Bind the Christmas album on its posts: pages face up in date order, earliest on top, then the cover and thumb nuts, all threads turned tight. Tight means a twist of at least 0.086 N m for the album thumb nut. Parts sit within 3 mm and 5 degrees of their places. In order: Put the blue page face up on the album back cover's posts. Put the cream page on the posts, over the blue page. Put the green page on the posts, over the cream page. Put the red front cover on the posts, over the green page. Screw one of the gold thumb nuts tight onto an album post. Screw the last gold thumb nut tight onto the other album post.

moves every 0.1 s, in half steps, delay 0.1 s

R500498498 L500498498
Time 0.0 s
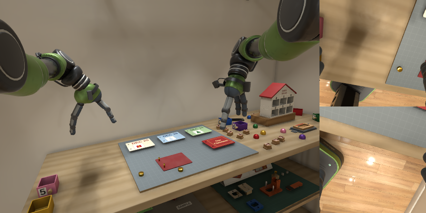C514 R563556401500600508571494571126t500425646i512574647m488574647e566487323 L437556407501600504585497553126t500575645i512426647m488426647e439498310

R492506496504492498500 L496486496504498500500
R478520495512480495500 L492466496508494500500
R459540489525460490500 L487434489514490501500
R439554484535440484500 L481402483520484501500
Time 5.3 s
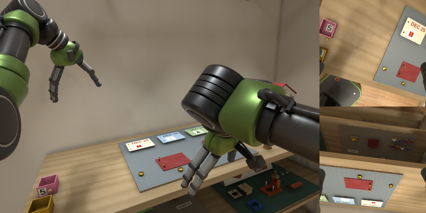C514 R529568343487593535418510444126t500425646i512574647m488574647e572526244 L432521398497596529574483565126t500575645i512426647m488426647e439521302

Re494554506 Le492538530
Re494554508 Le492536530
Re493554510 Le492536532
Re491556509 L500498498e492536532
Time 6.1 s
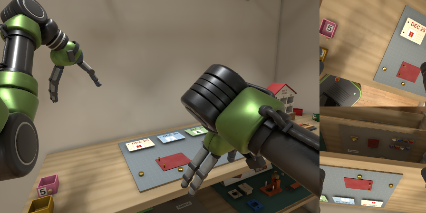C514 R529568343487593535418510444126t500425646i512574647m488574647e570544247 L431521398497596529574483565126t500575645i512426647m488426647e436533312

Re487556517 Le492530534
Re487556519 Le492530534
Re485556521 Le492528534
Re485554521 Le492526532
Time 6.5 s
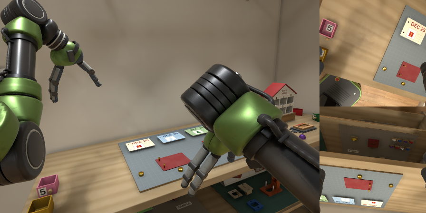C514 R529568343487593535418510444126t500425646i512574647m488574647e568551249 L431521398497596529574483565126t500575645i512426647m488426647e435537316

R500500498e487546519 Le494522526
Re489536515 L500500498e495518522
Re491528511 Le495512516
R502502498
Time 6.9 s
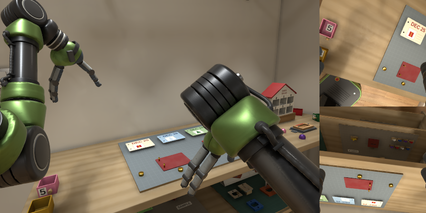C514 R529568344487593535418510444126t500425646i512574647m488574647e566559253 L431521398497596529574483565126t500575645i512426647m488426647e434540321

Re494516508 Le500508508
hold
R500500498
hold
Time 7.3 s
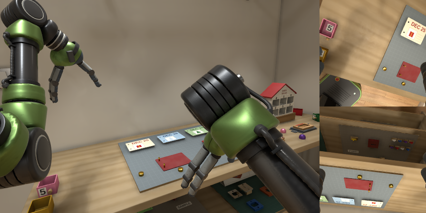C514 R529568344487593535418510444126t500425646i512574647m488574647e565562254 L431521398497596529574483565126t500575645i512426647m488426647e433542323

hold
hold
B501499501
B504494503
B508487507
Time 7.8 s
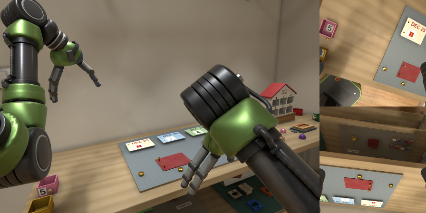C514 R529568344487593535418510444126t500425646i512574647m488574647e566562255 L431521398497596529574483565126t500575645i512426647m488426647e434542323

B512480511
B517474515
B521468518
B525462521
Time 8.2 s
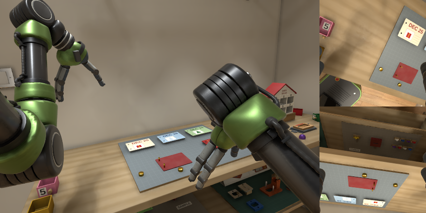C514 R536568352486593534420510440126t500425646i512574647m488574647e576562264 L436521401495596529571483568126t500575645i512426647m488426647e442542327

B528457524
B531453527
B533449530
B535446531
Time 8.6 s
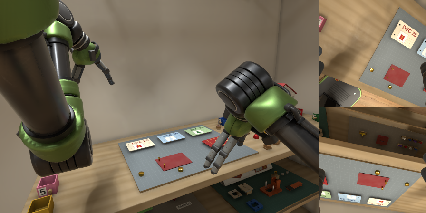C514 R548568367483593533425510434126t500425646i512574647m488574647e595562284 L444521409493596528565483574126t500575645i512426647m488426647e456542335

B537444532
B538443533
B539443533
B539443533
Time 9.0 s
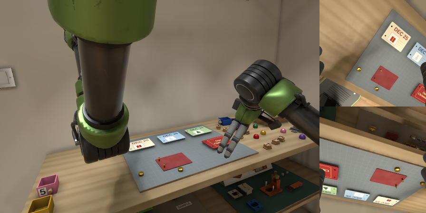C514 R559568385480593531432510428126t500425646i512574647m488574647e611562302 L452521417490596528559483579126t500575645i512426647m488426647e468542343

B538443533
B536445532
L502498496 B534448530
B532451528
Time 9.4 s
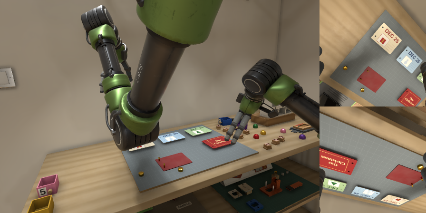C514 R571568409477593529440510421126t500425646i512574647m488574647e634562336 L461521429487596526549483585126t500575645i512426647m488426647e487542358

B529455525
B526460523
B522466520
B518472516
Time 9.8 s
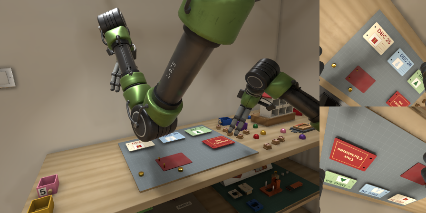C514 R578568425475593527446510416126t500425646i512574647m488574647e645562356 L467521437485596525543483589126t500575645i512426647m488426647e497542368

B514478512
B510484509
B506491506
hold
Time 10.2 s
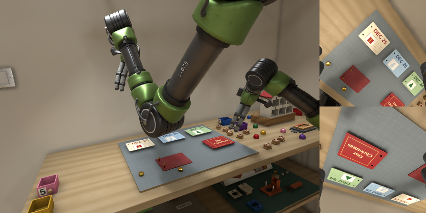C514 R580568432474593526448510415126t500425646i512574647m488574647e649562365 L469521440485596525540483590126t500575645i512426647m488426647e501542372

hold
hold
hold
hold
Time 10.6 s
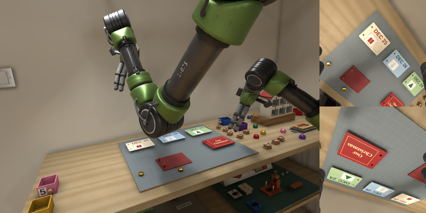C514 R579568431474593527448510415126t500425646i512574647m488574647e649562365 L468521439485596525540483590126t500575645i512426647m488426647e501542372

hold
hold
hold
hold
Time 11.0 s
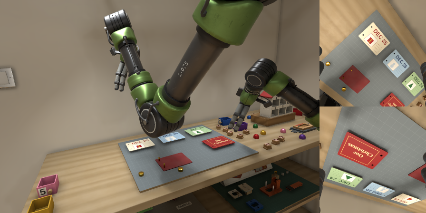C514 R579568431474593526448510415126t500425646i512574647m488574647e649562365 L468521440485596525540483590126t500575645i512426647m488426647e501542372

Lt500501500i500499500m500499500
Lt500507497i500493497m500493497
Lt500517490i500483491m500483491
Lt500523484i500477485m500477485
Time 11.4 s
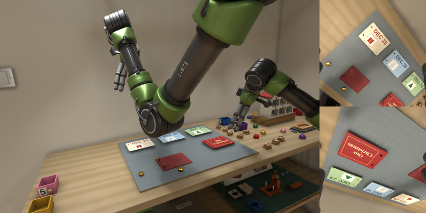C514 R579568431474593526448510415126t500425646i512574647m488574647e649562365 L468521440485596525540483590126t500582642i512419644m488419644e501542372

Lt500521485i500479485m500479485
Li500486489m500486489
hold
Lt500501498
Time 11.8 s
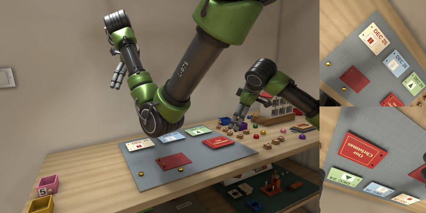C514 R579568431474593526448510415126t500425646i512574647m488574647e649562365 L468521440485596525540483590126t500603627i512399629m488399629e501542372

hold
Rt500505500i500495500m500495500 L504504500t500493505i500508505m500508505
L508516502500502500500t500487509i500513509m500513509
Ri500496500m500496500 L513536509500506502500t500487509i500513508m500513508
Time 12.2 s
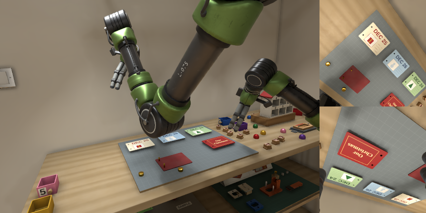C514 R579568431474593526448510415126t500428646i512571647m488571647e649562365 L468522440485596525540483590126t500599630i512402631m488402631e501542372

Rt500504500i500496500m500496500 L523564515500512502500t500490507i500511507m500511507
Rt500504500i500496500m500496500 L531588522500516502500t500493504i500508505m500508505
Rt500504500i500496500m500496500 L536606526500518502500t500495504
Rt500504500i500496500m500496500 L542614531500520504500t500495503i500505503m500505503
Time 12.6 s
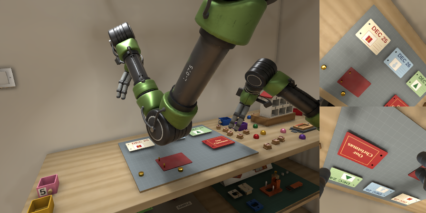C514 R579568431474593526448510415115t500433646i512565647m488565647e649562365 L472533443486596525547484587126t500586638i512415640m488415640e506546369

Rt500504500i500496500m500496500 L546618533498522504500
Rt500504500i500496500m500496500 L548618537498524504500t500496502i500504502m500504502
Rt500504500i500496500m500496500 L552618539498526504500t500500501i500500501m500500501
Rt500504500i500496500m500496500 L554616541498526504500t500496502i500502501m500502501
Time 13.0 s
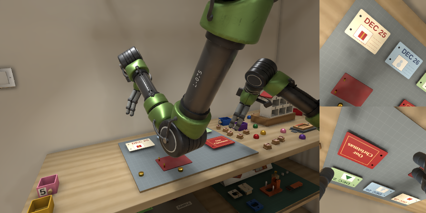C514 R579568431474593526448510415105t500438646i512560647m488560647e649562365 L479553449487596526558486580126t500582641i512419642m488419642e514552363

Rt500504500i500496500m500496500 L557612544498528504500t500501500i500500501m500500501
Rt500504500i500496500m500496500 L561608548496530504500t500500499i500501500m500501500
Rt500504500i500496500m500496500 L567602552496534504500t500502499
Rt500504500i500496500m500496500 L573594557494538504500
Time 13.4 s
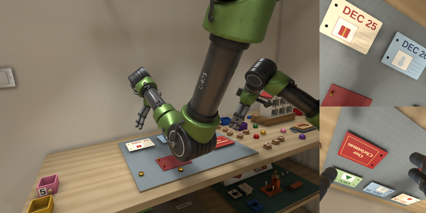C514 R579568431474593526448510415095t500444646i512555647m488555647e649562365 L490575458490596525573490568126t500582641i512420643m488420643e521554361

Rt500504500i500496500m500496500 L580580563492540503500i500499500m500499500
Rt500504500i500496500m500496500 L582562565492542503500
Rt500504500i500496500m500496500 L576540561492538501500
Rt500504500i500496500m500496500 L565522550494532502500
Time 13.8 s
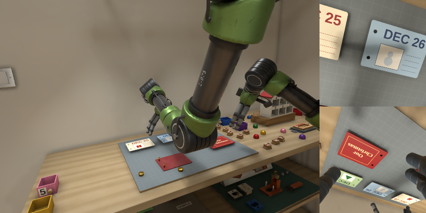C514 R579568431474593526448510415087t500448646i512551647m488551647e649562365 L502586468493597523585494552126t500583641i512419643m488419643e522552366

Rt500504500i500496500m500496500 L546508537494524500500
Rt500504500i500496500m500496500 L529502522496516500500
Rt500504500i500496500m500496500 L515498509
Rt500504500i500496500m500496500
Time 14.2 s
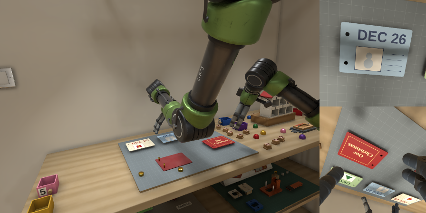C514 R579568431474593526448510415077t500452646i512547647m488547647e649562365 L509588474496598520592496540126t500583641i512419643m488419643e523548374

Rt500504500i500496500m500496500
Rt500504500i500495500m500495500
Rt500504500i500495500m500495500
Rt500505500i500495500m500495500
Rt500505500i500495500m500495500
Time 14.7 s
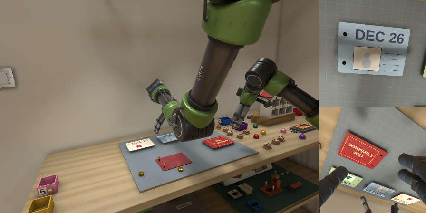C514 R579568431474593526448510415065t500458646i512540647m488540647e649562365 L510588474496598520592496539126t500583641i512419643m488419643e523548375

Rt500505500i500495500m500495500
Rt500505500i500495500m500495500 L498498500
Rt500505500i500495500m500495500
Rt500505500i500495500m500495500
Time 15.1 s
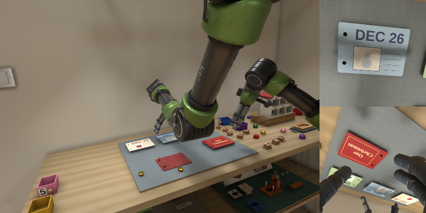C514 R579568431474593526448510415054t500464646i512535647m488535647e649562365 L510588474496598520592496539126t500583641i512419643m488419643e523548375

Rt500506500i500494500m500494500 L500500498
Rt500506500i500494500m500494500
Rt500506500i500494500m500494500
Rt500506500i500494500m500494500
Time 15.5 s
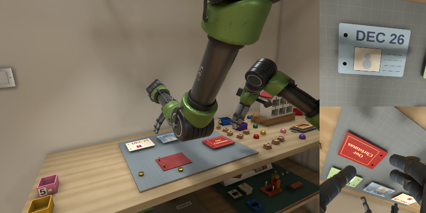C514 R579568431474593526448510415043t500470646i512529647m488529647e649562365 L509588474496598520592496540126t500583641i512419643m488419643e523548375

Rt500506500i500494500m500494500
Rt500506500i500494500m500494500
Rt500506500i500494500m500494500
Rt500506500i500494500m500494500
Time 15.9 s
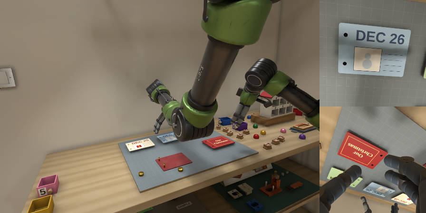C514 R579568431474593526448510415027t500478646i512522647m488522647e649562365 L509588474496598520592496540126t500583641i512419643m488419643e523548375

Rt500506500i500494500m500494500
Rt500506500i500494500m500494500
Rt500506500i500494500m500494500
Rt500506500i500494500m500494500
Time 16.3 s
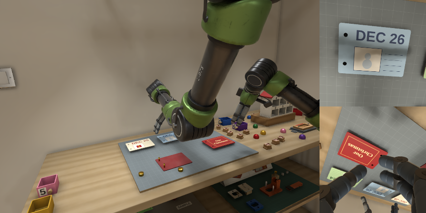C514 R579568431474593526448510415013t500485646i512515647m488515647e649562365 L509588474496598520592496540126t500583641i512419643m488419643e523548375

Rt500506500i500494500m500494500
Rt500506499i500494499m500494499 L502506500496500500500
Rt500505499i500494499m500494499 L502514504490500497500
Rt500506497i500495498m500495498 L501530508480500497500
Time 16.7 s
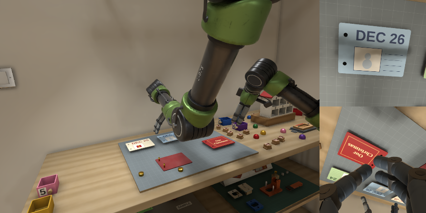C514 R579568431474593526448510415000t500492646i512508647m488508647e649562365 L509589474496598519592496540126t500583641i512419643m488419643e523547376

Rt500514493i500489495m500489495 L501546510472502496500
Rt500523486i500482490m500482490 L501552510472502496500
Rt500519488i500484492m500484492 L503552508476502497500
Rt500511494i500490496m500490496 L504540504
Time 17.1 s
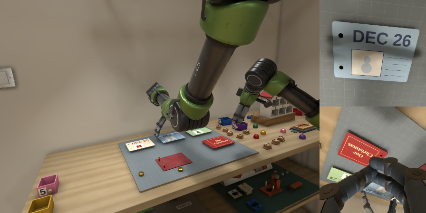C514 R579568431474593526448510415000t500499642i512503645m488503645e649562365 L509596476498600504592500539126t500583641i512419643m488419643e521540385

Rt500504498i500496498m500496498 L502528500
Rt500498501i500501500m500501500 L500516498498500500500
Rt500497502i500502501m500502501
Rt500497501
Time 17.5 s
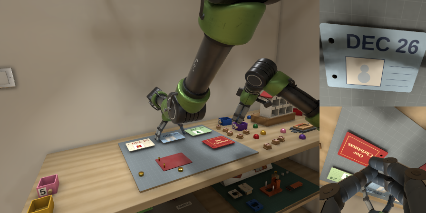C514 R579568431474593526448510415000t500497643i512504645m488504645e649562365 L510601476499600500592501539126t500583641i512419643m488419643e520539387

hold
Rt500499500
hold
Lt500494503i500507503m500507503
hold
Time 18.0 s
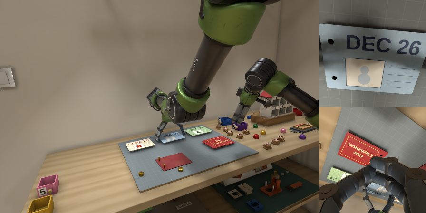C514 R579568431474593526448510415000t500496644i512505646m488505646e649562365 L510602476499600500592501539126t500582642i512420643m488420643e520538387

Lt500495503i500506503m500506503
Rt500501501i500499500m500499500 Lt500496502i500503502m500503502
Lt500496501i500505501m500505501
Rt500501500 Lt500496501i500506501m500506501
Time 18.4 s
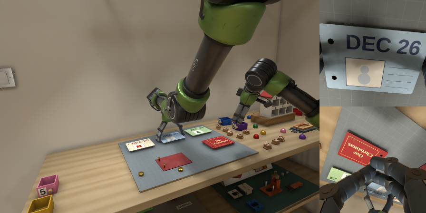C514 R579568431474593526448510415000t500496644i512505646m488505646e649562365 L510602476499600500592501539126t500576645i512426646m488426646e520538387

Ri500498499m500498499 Lt500494500i500505500m500505500
Lt500497501i500501500m500501500
Lt500493503i500503502m500503502
Rt500501500 Li500504502m500504502
Lt500492502i500507502m500507502
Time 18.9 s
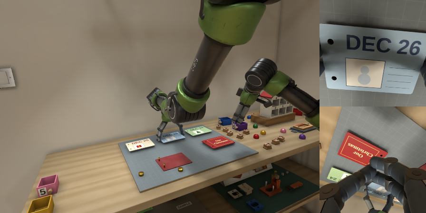C514 R579568431474593526448510415000t500496644i512505646m488505646e649562365 L510602476499600500592501539126t500573645i512428646m488428646e520539387

Lt500493502
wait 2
L500486496
L500472492504500500500
L494458476512500503500
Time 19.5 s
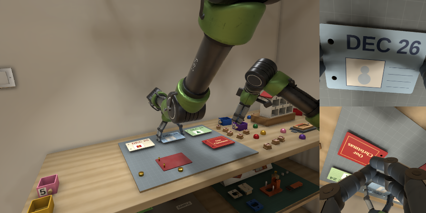C514 R579568431474593526448510415000t500496644i512505646m488505646e649562365 L510601476499600500592501539126t500573645i512429646m488429646e520539386

L487452451522500505500
L479456421532500508500
L473466392534500508500
L466480378518500503500
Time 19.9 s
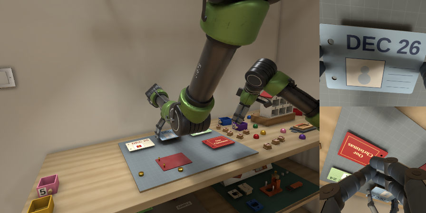C514 R579568431474593526448510415000t500496644i512505646m488505646e649562365 L507594468496599513592499539126t500573645i512429646m488429646e523551370

L464494377494500498500
L466506396476500493500
L473516416466500492500
L482520443472500494500
